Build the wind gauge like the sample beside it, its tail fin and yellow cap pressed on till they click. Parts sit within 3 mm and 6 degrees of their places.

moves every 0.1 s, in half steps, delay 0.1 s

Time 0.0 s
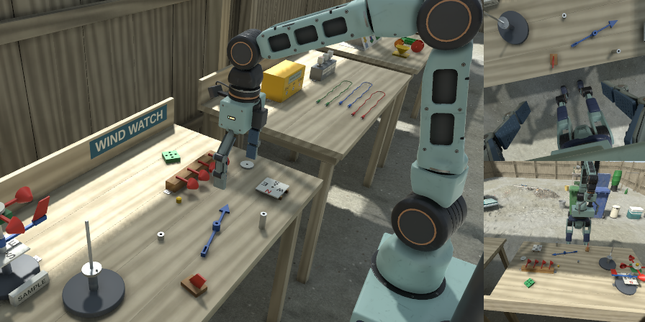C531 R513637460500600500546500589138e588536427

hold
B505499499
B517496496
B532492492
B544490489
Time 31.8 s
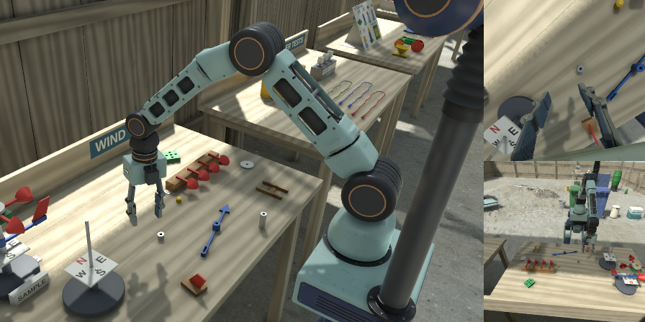C531 R458698494500600500577500564061e517568468

R525556542500454500500
R517554531500470500500
R510540518500484500500
R504526507
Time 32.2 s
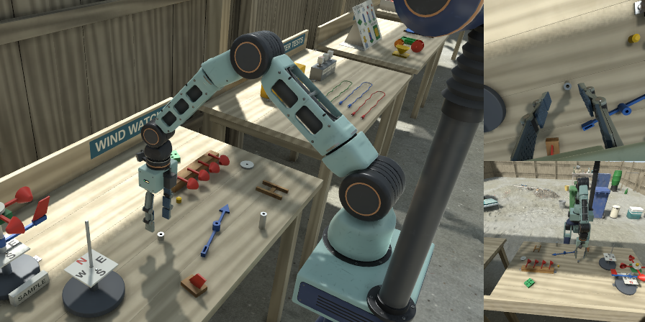C531 R463710504500600500549500587061e518575479

R501512501
hold
R500500500
hold
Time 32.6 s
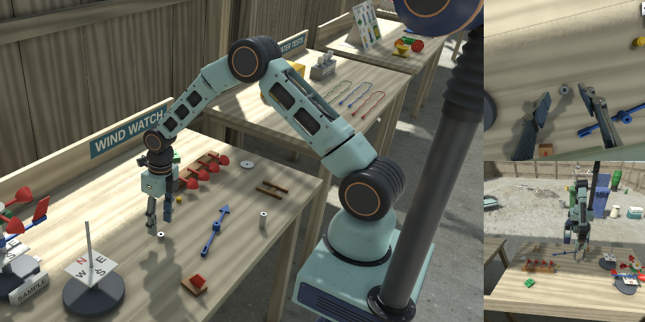C531 R464714505500600500547500588061e518578481

R499502499500500500496
R501512499
R503522497500500500478
R501530499
R501532499500500500485
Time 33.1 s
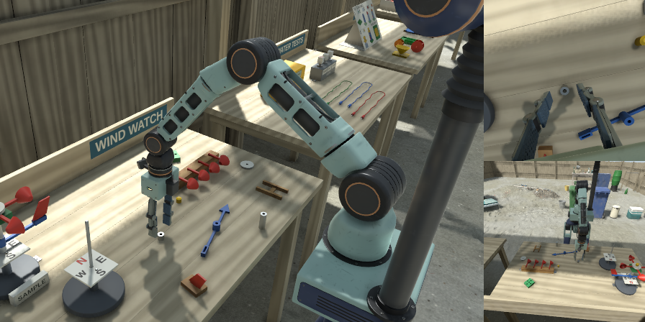C531 R464716504500600500547500588051e517579481

R501526501
R500514503
R500508500
hold
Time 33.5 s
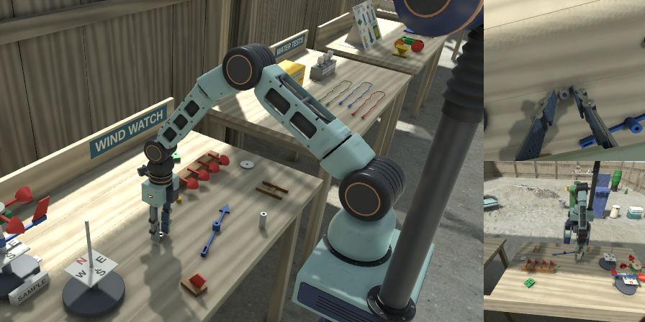C531 R464721504500600500547500588036e515583482

hold
R500498500500500500473
hold
hold
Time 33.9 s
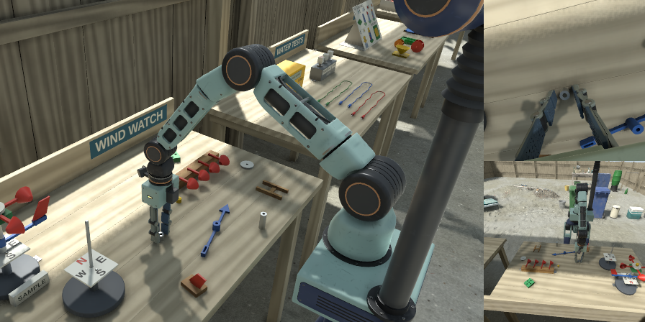C531 R464722504500600500547500588034e515583482

hold
hold
hold
hold
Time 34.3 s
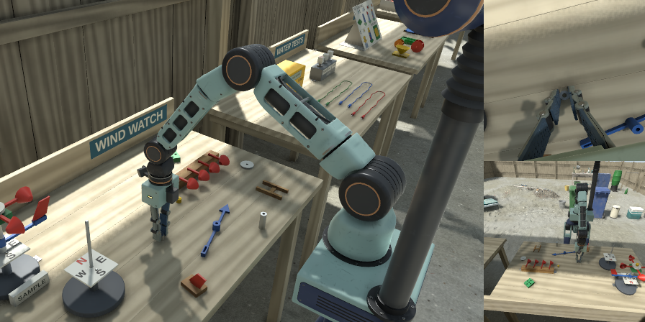C531 R464722504500600500547500588019e515583482

hold
R500486500
R500470500
R496444493500496500500
R490422482500492500500
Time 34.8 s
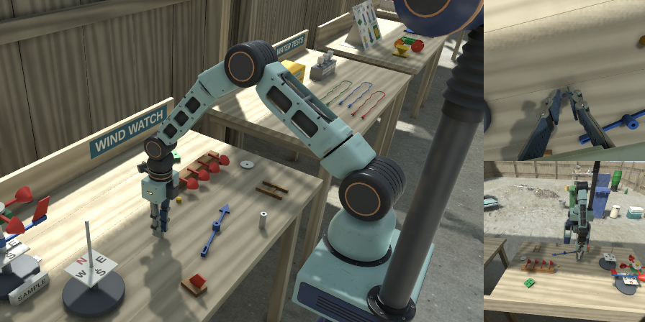C531 R464717504500600500546500589019e516581482

R478402466500486500500
R467396451500480500500
R462400443500474497500
R458406435500470497500e515466468
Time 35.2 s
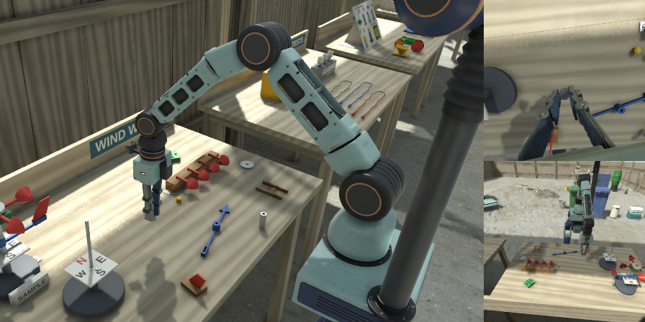C531 R459696496499600500535500594019e521569475

R453412432499466499500
R450414426499464499500
R449420425500464500500
R446424422500464500500
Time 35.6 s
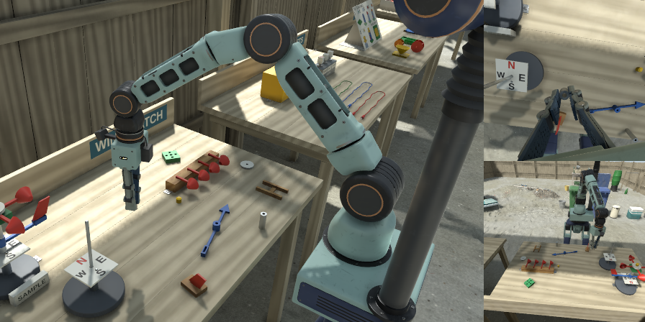C531 R448676480500600500510500600019e523562468

R444428416500464500500
R444436416500466500500
R446448422499472499500
R450462429497478500500
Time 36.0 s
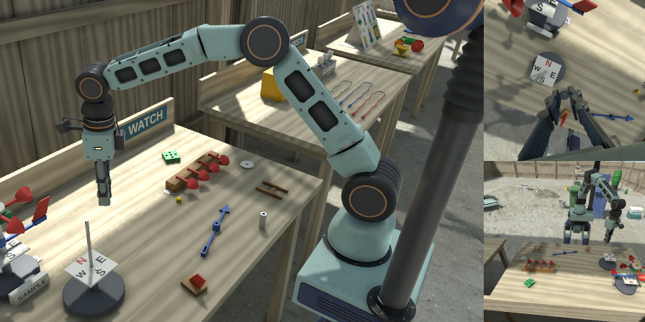C531 R436661462501600501483500598019e520562460

R459480442499482501500
R470496454499488501500
R482510473499494501500
R492516488
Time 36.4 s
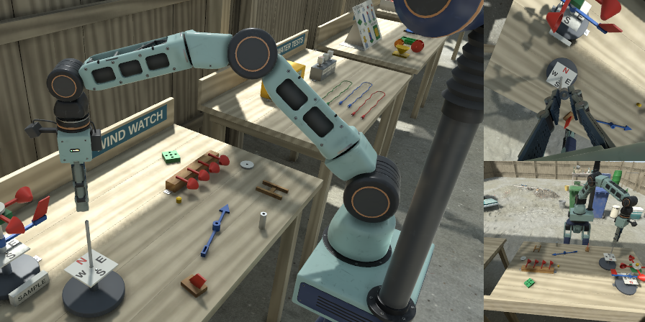C531 R428657450501600500471501596019e514566455

R497512497
hold
hold
hold
R512502495
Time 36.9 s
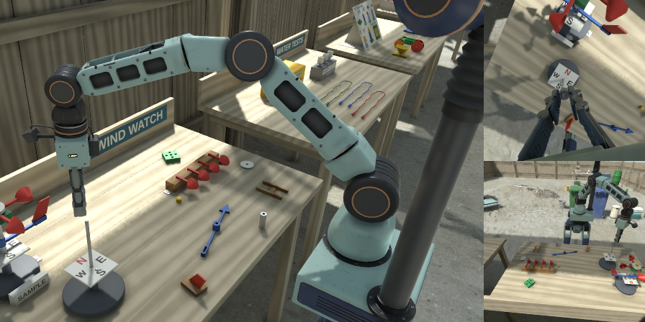C531 R428659450500600499471501596019e513567455

R520506490
R517512492
R506518497
R501522501
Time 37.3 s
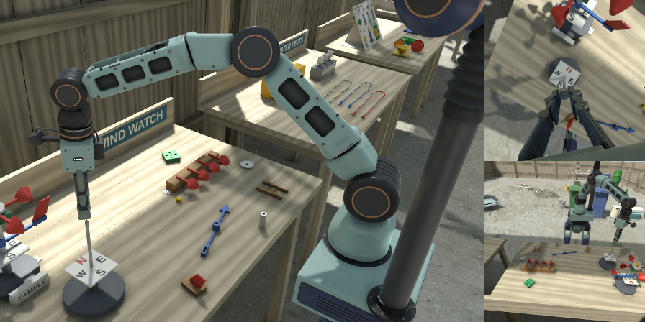C531 R431661448500600499471501596019e515565454

R500520500
hold
hold
R500500500
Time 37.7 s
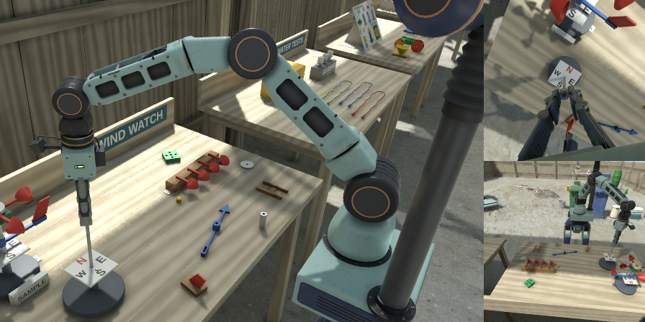C531 R431665448500600499471501596019e514566455

hold
R500502500
R500512500
R500528500
R500548500
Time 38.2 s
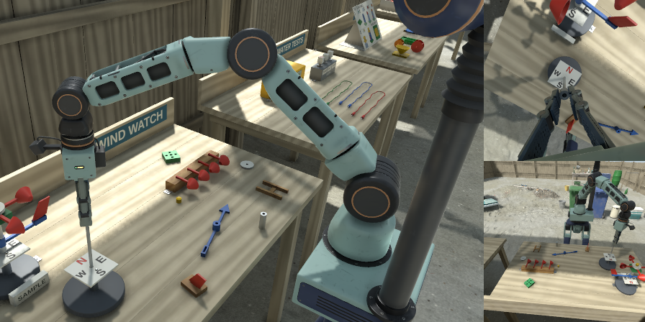C531 R431666448500600499471501596019e514566455

R500564500
R497572500501498501500
R499572501
R500572500
